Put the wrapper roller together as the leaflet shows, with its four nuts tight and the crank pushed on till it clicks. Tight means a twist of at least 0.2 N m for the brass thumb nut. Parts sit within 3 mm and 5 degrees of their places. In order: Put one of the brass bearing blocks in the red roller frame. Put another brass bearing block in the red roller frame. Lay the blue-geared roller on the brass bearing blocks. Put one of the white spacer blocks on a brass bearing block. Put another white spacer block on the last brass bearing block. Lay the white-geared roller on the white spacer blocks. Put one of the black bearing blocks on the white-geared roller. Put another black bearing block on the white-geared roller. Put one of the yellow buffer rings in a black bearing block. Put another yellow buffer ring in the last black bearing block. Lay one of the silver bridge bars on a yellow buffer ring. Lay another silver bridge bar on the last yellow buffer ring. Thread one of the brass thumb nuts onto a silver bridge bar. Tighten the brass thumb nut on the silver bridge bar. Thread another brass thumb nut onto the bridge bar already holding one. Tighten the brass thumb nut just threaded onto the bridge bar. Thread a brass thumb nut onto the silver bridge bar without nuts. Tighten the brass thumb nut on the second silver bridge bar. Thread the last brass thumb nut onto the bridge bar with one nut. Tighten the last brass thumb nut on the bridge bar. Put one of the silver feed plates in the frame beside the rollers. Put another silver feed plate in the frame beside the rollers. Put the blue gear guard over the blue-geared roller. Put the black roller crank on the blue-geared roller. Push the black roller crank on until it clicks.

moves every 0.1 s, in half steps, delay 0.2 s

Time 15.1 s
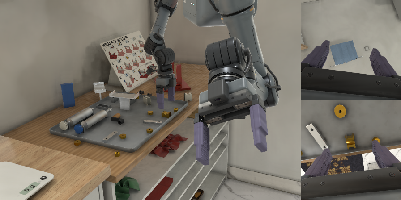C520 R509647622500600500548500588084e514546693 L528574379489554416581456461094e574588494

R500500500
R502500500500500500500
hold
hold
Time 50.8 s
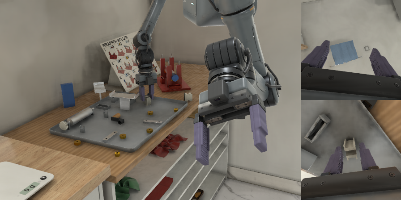C520 R487654662500600500589501546039e514525701 L529574379489554416581456461094e574588494

R500500500
hold
hold
hold
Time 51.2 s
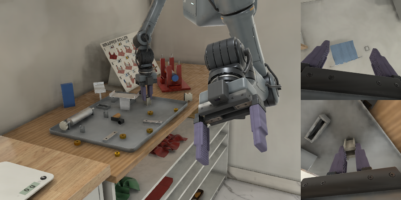C520 R487654662500600500589501546023e514525701 L528574379489554416581456461094e574588494

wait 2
R500488500
R500472500
R501456504500498500500
R503446513500496500500
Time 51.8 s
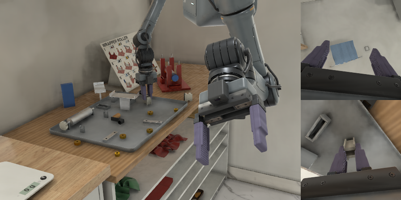C520 R487652662499600500589501546023e515523702 L528574379489554416581456461094e574588494

R506452530500490500500
R514462550500482498500
R520468571500474500500
R525468587500468500500
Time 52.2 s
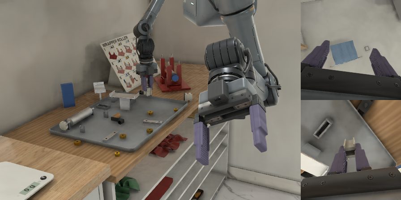C520 R489641668500600500585500553023e522514704 L528574379489554416581456461094e574588494

R527468595500464500500e556444505
R527468597500464500500
R527468595500466500500
R529468596500466500500
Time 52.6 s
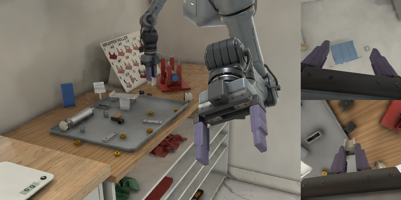C520 R495634689500600500568500573023e533502705 L528574379489554416581456461094e573589494

R527468595500466500500
R525466595500464500500
R527466595500464500500e524474495
R527468595500466500500
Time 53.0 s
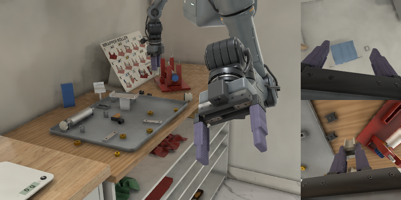C520 R501627710500600500546500589023e540493704 L528574379489554416581456461094e573589494

R527468595500466500500
R527468597500464500500
R525468595502464500500
R527468595502464500500
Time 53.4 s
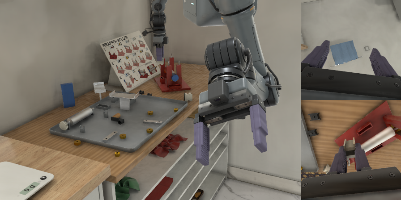C520 R508619734500600499517501599023e542488703 L528574379489554416581456461094e574588494

R527468595500466500500
R526472591500468500500
R521484578500472500500
R516500560502478498500
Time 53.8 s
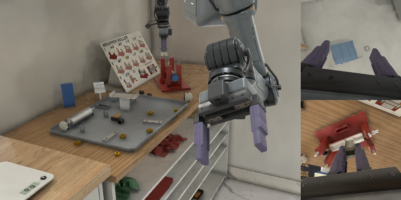C520 R513612753500600499494501600023e539488703 L528574379489554416581456461094e574588494

R511520537502486498500
R506536520500492500500
R502538509
R502530502
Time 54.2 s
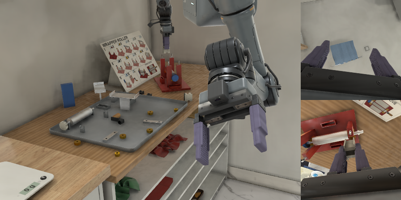C520 R516617762501600499482501598023e534495705 L528574379489554416581456461094e574588494

R500516500
hold
hold
R500504500
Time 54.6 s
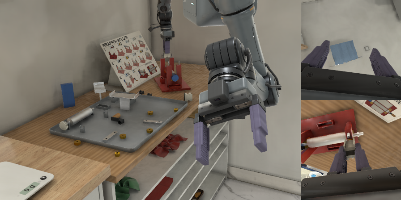C520 R516620762500600500482500598023e533498705 L528574379489554416581456461094e574588494

R500512498
R500520498
R500524500
R500536500
R500548500
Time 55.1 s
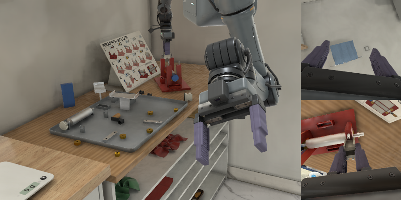C520 R516624762500600500482500598023e531501705 L528574379489554416581456461094e574588494

R500552498
R500548500
R500536500
R500522500
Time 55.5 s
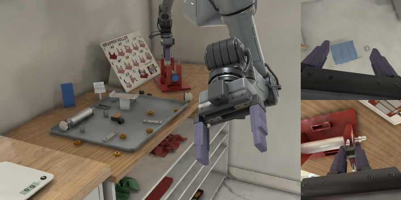C520 R516635762500600499482501598023e527511705 L529574379489554416581456461094e574588494

hold
R500502500
hold
hold
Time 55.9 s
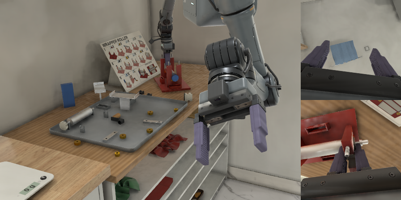C520 R516638762500600500482500598023e526513705 L528574379489554416581456461094e574588494

R500500500500500500514
R500500500500500500510
hold
hold
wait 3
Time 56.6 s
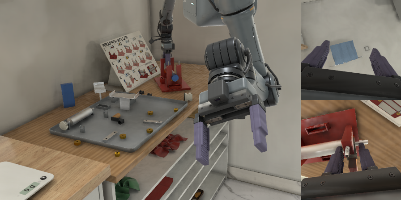C520 R516638762500600500482500598033e526514705 L528574379489554416581456461094e574588494

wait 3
R500488500
R500472500
R500448502
R500430500e536438501
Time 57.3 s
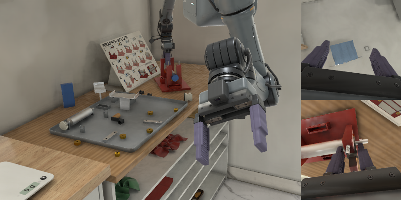C520 R516634762500600500482500598033e527511705 L528574379489554416581456461094e574588494

R501428496
R503440486
R508462469
R513480448
